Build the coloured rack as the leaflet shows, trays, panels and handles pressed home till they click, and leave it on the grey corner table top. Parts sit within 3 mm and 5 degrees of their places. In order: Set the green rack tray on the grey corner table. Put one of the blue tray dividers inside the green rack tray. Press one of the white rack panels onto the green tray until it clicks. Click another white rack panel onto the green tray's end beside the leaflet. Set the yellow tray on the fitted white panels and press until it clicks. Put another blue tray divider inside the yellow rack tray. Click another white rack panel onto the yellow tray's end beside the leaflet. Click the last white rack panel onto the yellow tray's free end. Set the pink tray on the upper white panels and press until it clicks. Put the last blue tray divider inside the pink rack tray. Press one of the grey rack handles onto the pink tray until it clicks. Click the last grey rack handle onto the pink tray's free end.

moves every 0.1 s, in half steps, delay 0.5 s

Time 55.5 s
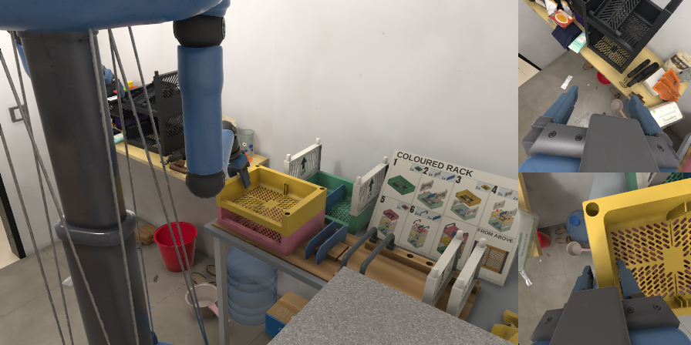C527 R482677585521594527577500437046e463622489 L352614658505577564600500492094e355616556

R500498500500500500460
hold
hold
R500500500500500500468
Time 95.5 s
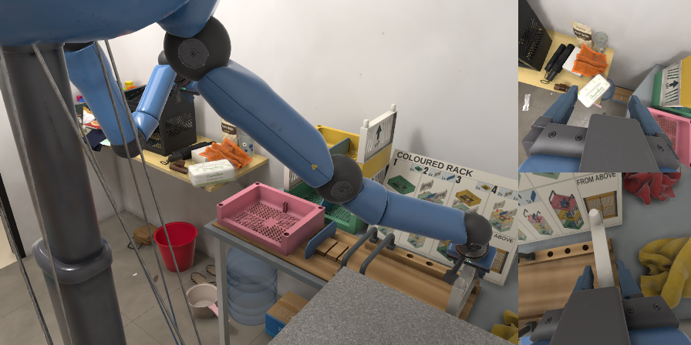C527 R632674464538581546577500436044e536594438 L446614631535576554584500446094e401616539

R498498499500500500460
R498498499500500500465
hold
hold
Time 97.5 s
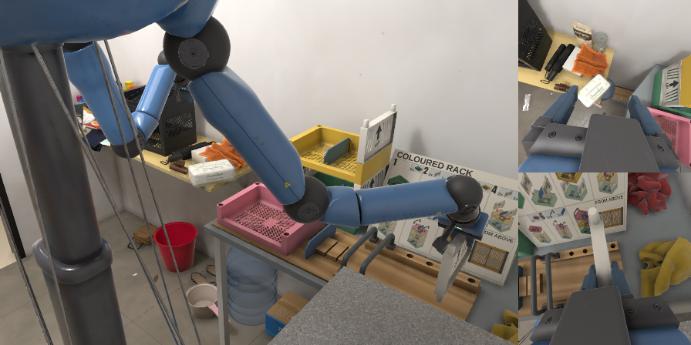C527 R619648467538581545577499436026e515611440 L446614631535576554584500446094e401616539

R406468550
R407470554
R410470559
R413472564
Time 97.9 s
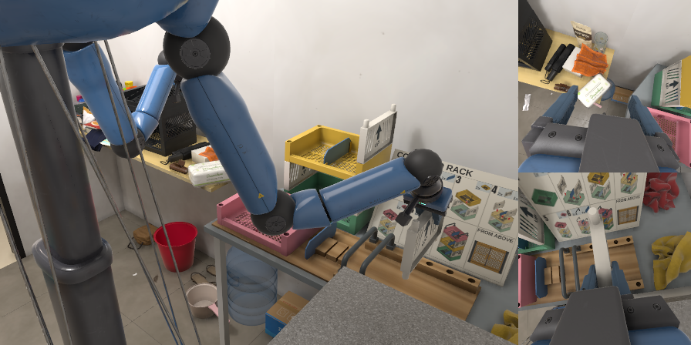C527 R598637475538581545577499436026e499618441 L446614631535576554584500446094e401616539

R415474569
R419474572
R422474575
R428474581
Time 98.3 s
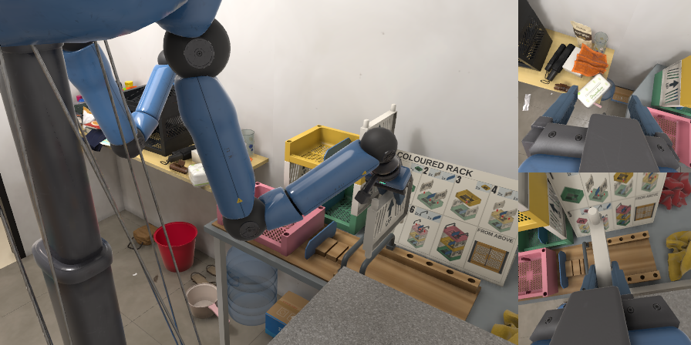C527 R578630486538581545577499436026e485621442 L446614631535576554584500446094e401616539

R436476585
R440474591
R447474595
R455474597
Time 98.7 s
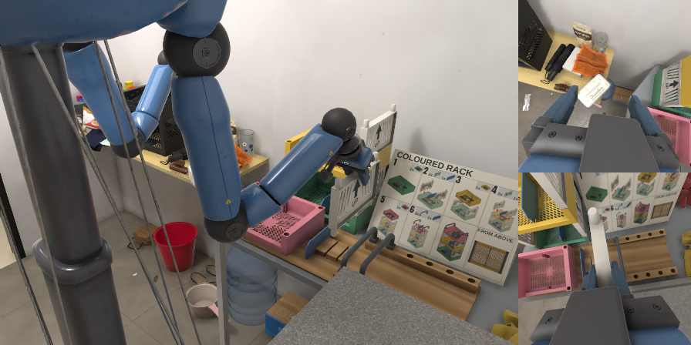C527 R559624501538581545577499436026e478622443 L446614631535576554584500446094e401616539

R463474600
R468474601
R476474603
R482474605
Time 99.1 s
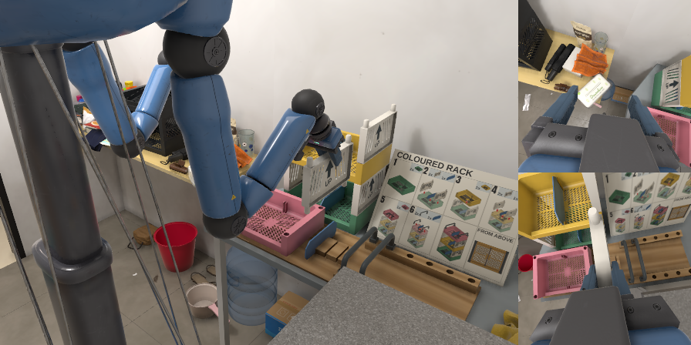C527 R545618520538581545577500436026e481621450 L446614631535576554584500446094e401616539

R488476607
R493478608
R500478608
R504480607
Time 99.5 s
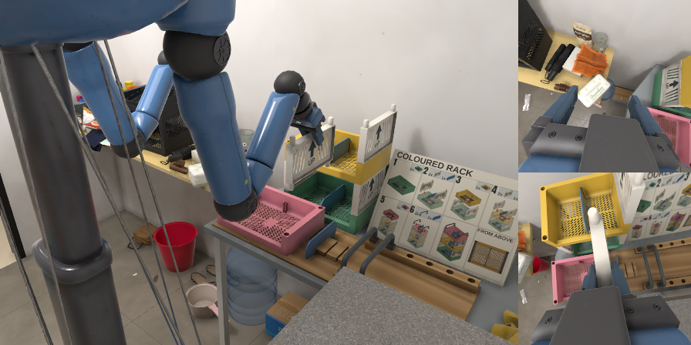C527 R537613542538581545577500436026e485617465 L446614631535576554584500446094e401616539

R509482607
R512482608
R517484607
R521488606
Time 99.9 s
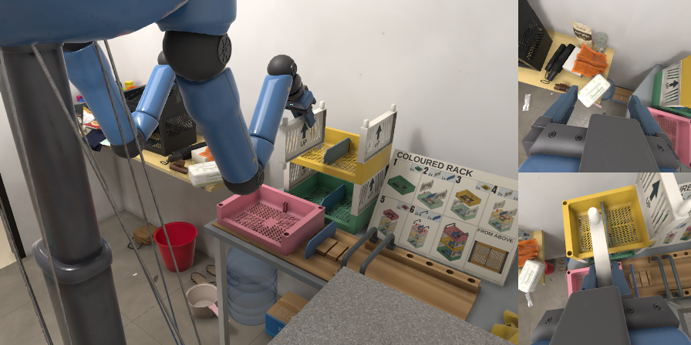C527 R535608566538581545577500436026e489608483 L446614631535576554584500446094e401616539

R525494601
R526498595
R523508578
R517522551
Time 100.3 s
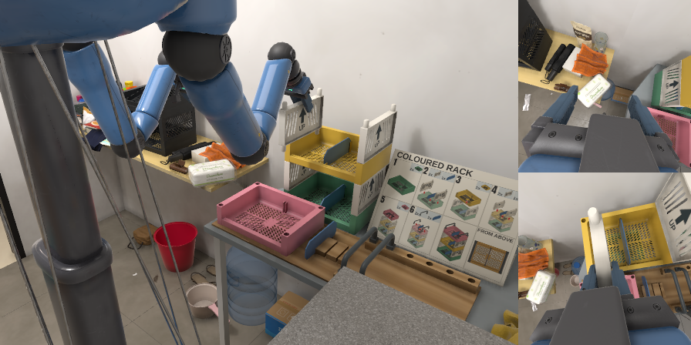C527 R537604590538581545577500436026e492594500 L446614631535576554584500446094e401616539

R511522526
R506510508
R505502497
hold
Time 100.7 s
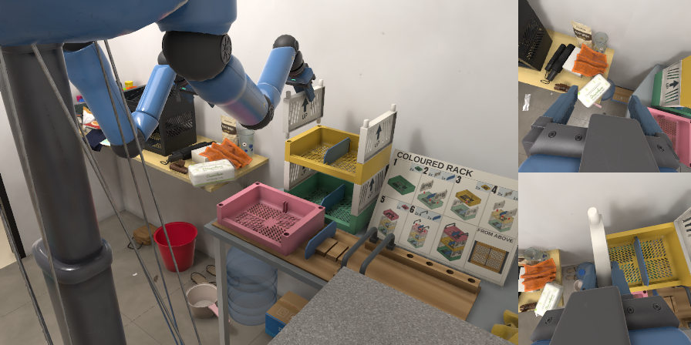C527 R542604612538581545577500436026e495576514 L446614631535576554584500446094e401616539

hold
hold
R499512498
R499524498
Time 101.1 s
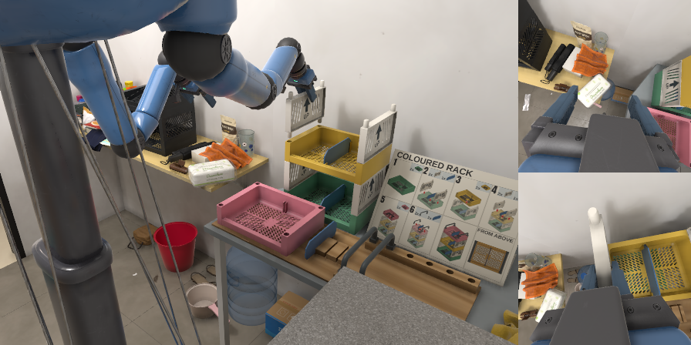C527 R543607618538581546577500436026e496572516 L446614631535577554584500446094e401616539

R499528498
R500524500
R500524500
R500520500
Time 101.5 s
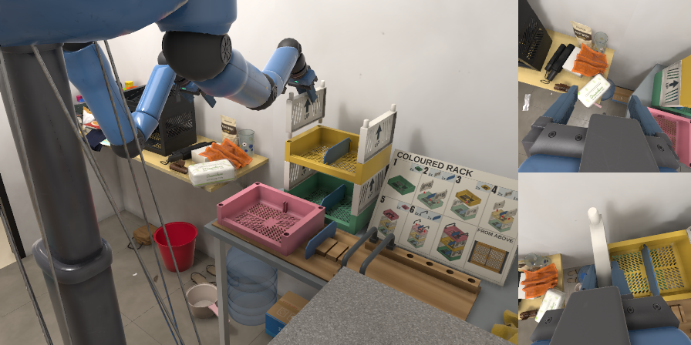C527 R544607618538581546577500436026e496572515 L446614631535576554584500446094e401616539

R499512498
hold
hold
hold
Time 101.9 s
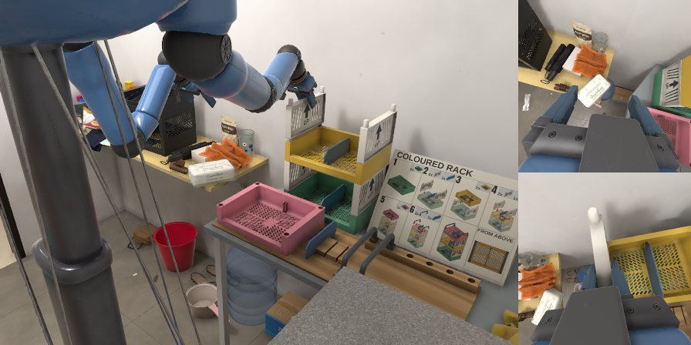C527 R543614617538581546577500436026e496573515 L446614631535576554584500446094e401616539

R501520498497500503500
R503534497
R503548497495500503500
R504558495
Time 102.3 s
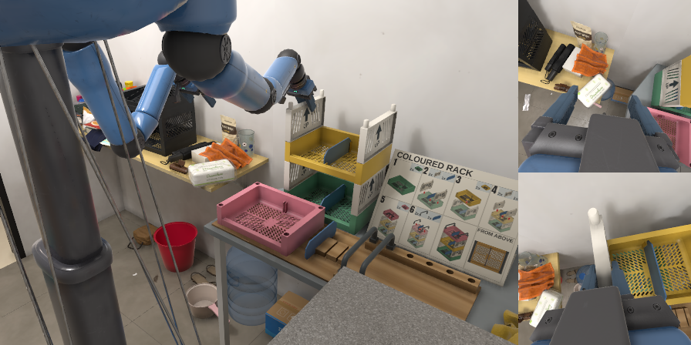C527 R543615617538580546577500436026e496574515 L446614631535576554584500446094e401616539

R506560495
R506560495493502502500
hold
R506560495
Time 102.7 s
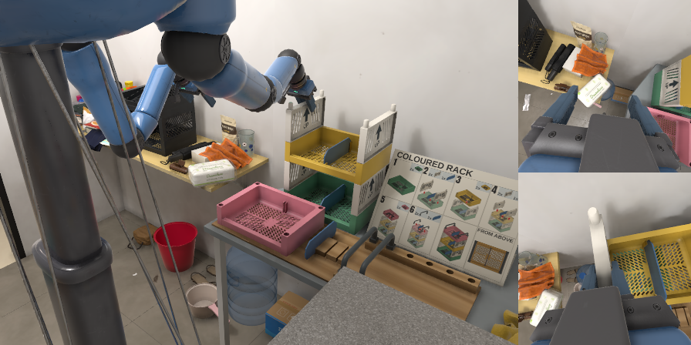C527 R543616617537581546577500437026e497571516 L445614630535576554584500446094e401616539

R506556495
R503542497496500501500
R503526497498500501500
R502508499500500500500
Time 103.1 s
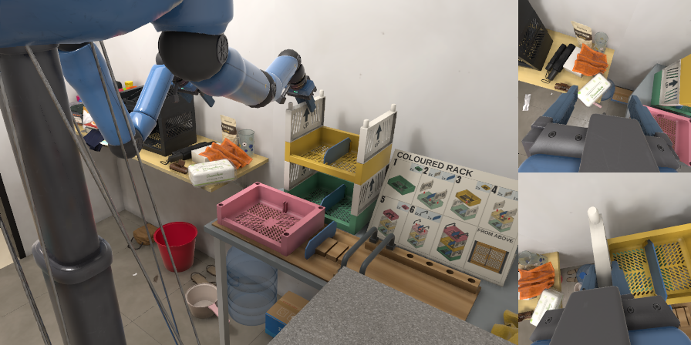C527 R543616617537581546577501437026e497570516 L445614630535576554584500446094e401616539

R502494501
R502492501501500498500
R500490500
hold
hold
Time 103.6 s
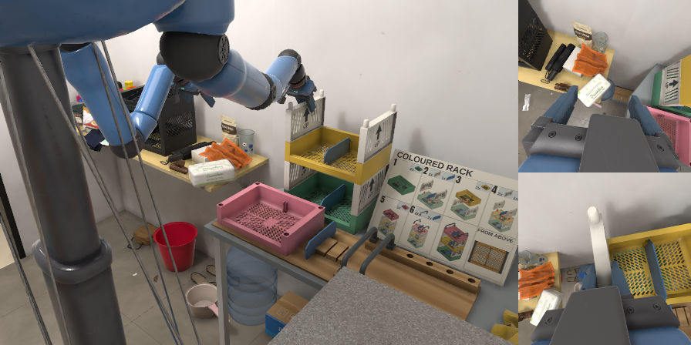C527 R543616617537581545577501437026e496573515 L445614631535576554584500446094e401616539

R499492498501500498500
hold
hold
R498500499
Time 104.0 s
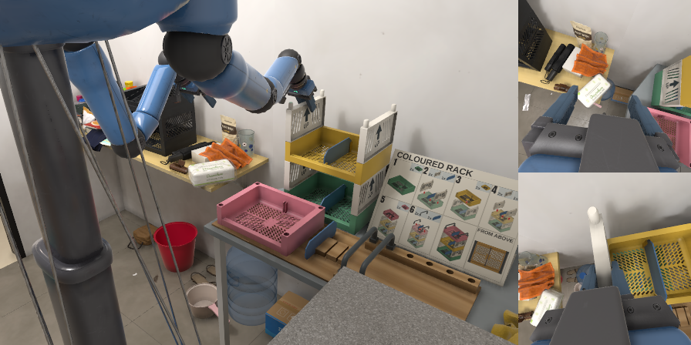C527 R544616617537581545577501436026e496574515 L446614631535577554584500446094e401616539

R498502499499500498511
R499502498
R501500496500500500500
hold
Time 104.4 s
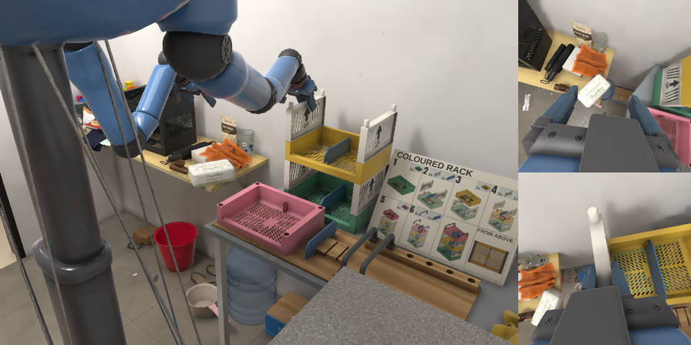C527 R544615617537581546577501436026e496574515 L446614631535577554584500446094e401616539

hold
hold
hold
hold
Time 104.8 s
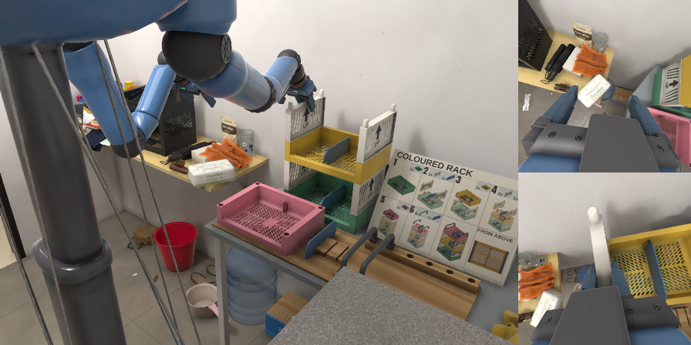C527 R543616618537581546577500436027e496573515 L446614631535576554584500446094e401616539

hold
R498474499
R498444499
R494422498
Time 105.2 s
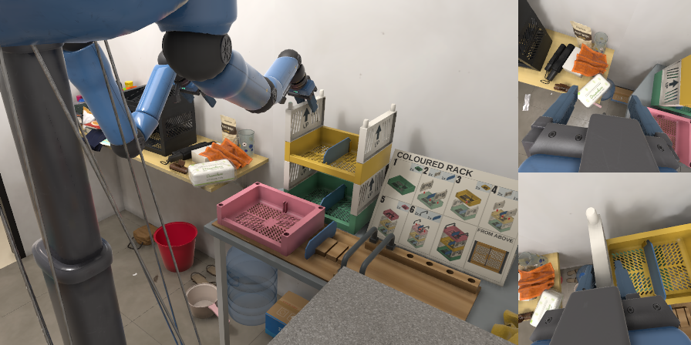C527 R544616617537581546577501436037e496573515 L446614631535576554584500446094e401616539

R486420498
R467444499
R446478499498500501509
R428518496495500503500
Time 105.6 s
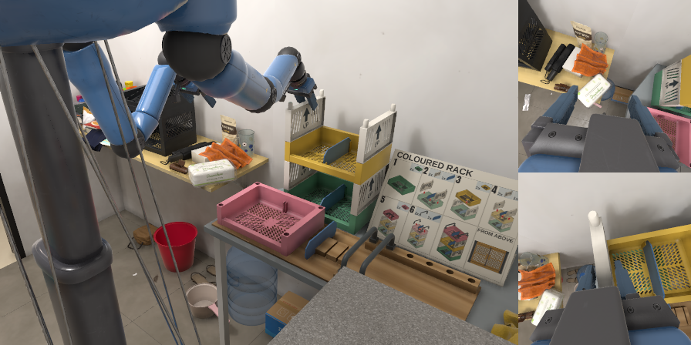C527 R543610617537581546577501436037e496573515 L446614631535577554584500446094e401616539

R419546491
R418564487497500503500
R424570482497500503500
R430574477498500501500
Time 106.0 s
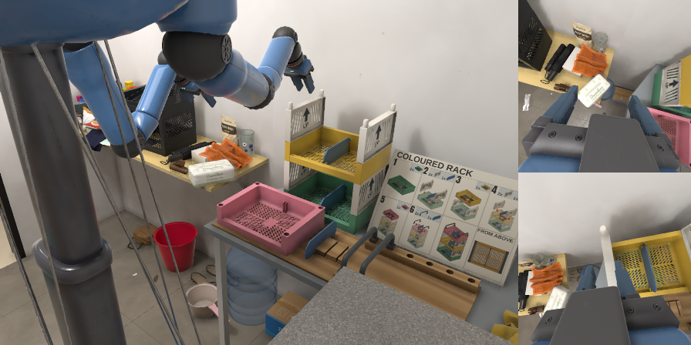C527 R536598617537581545577501436037e493572517 L446614631535576554584500446094e401616539

R433578474498500501500
R437580473497500503500
R440582470497500503500
R443582467498500501500
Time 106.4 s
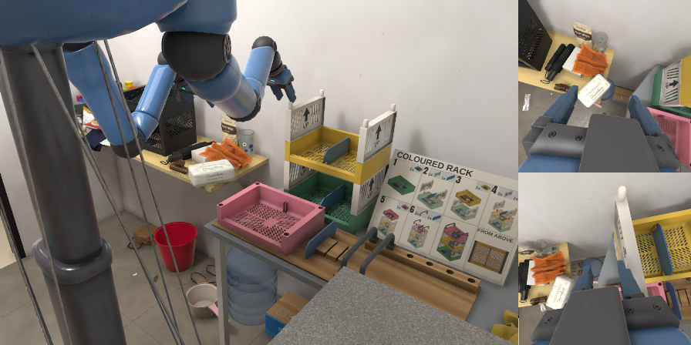C527 R519611614535583543577500436046e484582513 L446614631535577554584500446094e401616539

R444584463498500501500
R447584460497500503500
R450582456497500503500
R453580453
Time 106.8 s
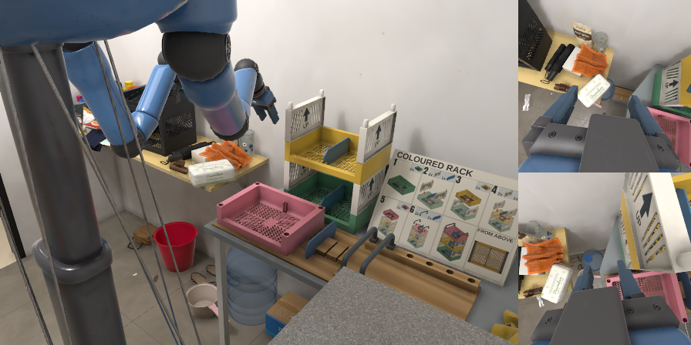C527 R505629609534585541577500436046e477592506 L446614631535576554584500446094e401616539

R454582451498500501500
R457582448497500503500
R457580446497500503500
R460580443
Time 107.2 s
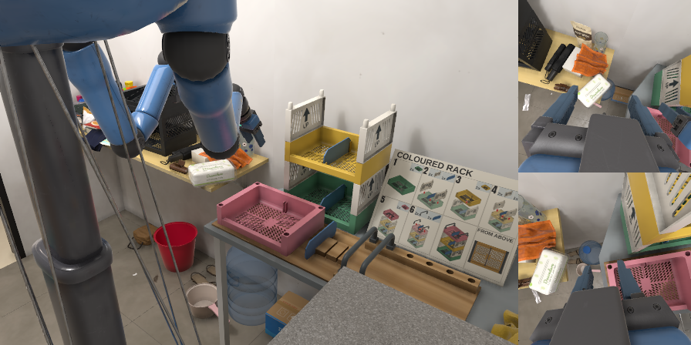C527 R493647600533586539577500436046e472601497 L446614631535576554584500446094e401616539

R465576442498498501500
R475560451
R481542465498500501500
R489524480
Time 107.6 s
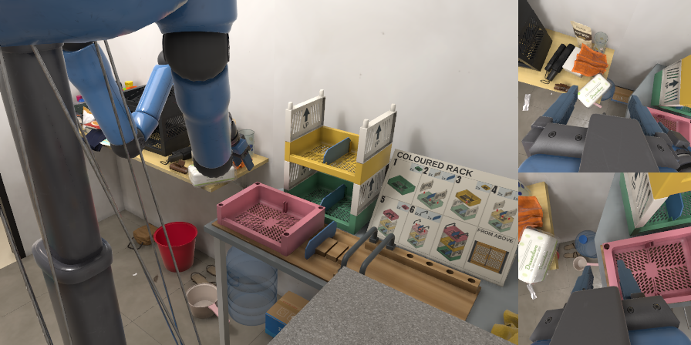C527 R483665589531587538577500436046e468608487 L446614631535576554584500446094e401616539

hold
hold
hold
hold
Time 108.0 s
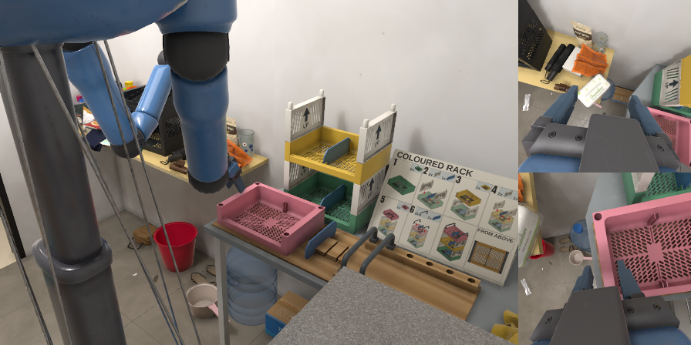C527 R477679578530588536577500436046e467613478 L446614631535576554584500446094e401616539

R509512511
R520528525
R527542535
R529550536501500502500
R518548524
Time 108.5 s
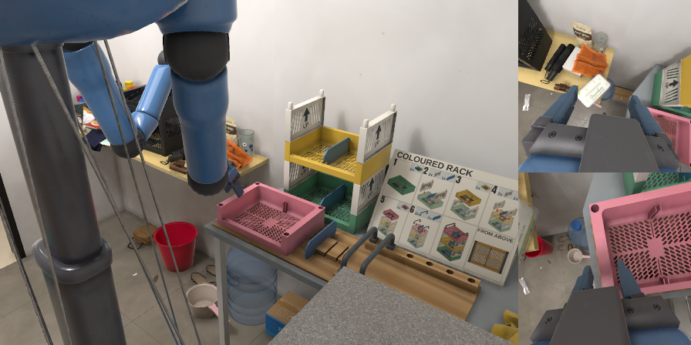C527 R476680577530588536577500436046e467613478 L446614631535576554584500446094e401616539

R507540510
R501524502
R501510498
R499504498
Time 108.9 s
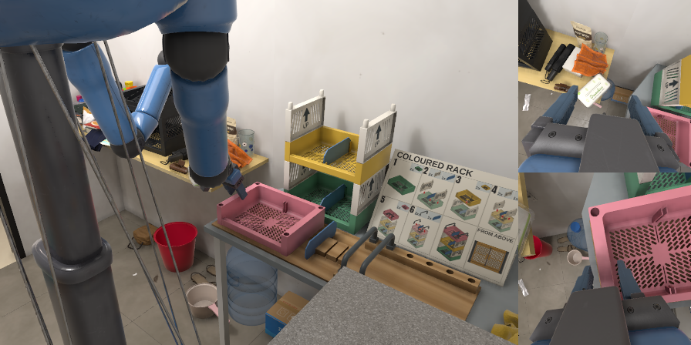C527 R481687583530588536577500436046e468607488 L446614631535576554584500446094e401616539

hold
R500500500
R500500500500500500460
R500500500500500500460
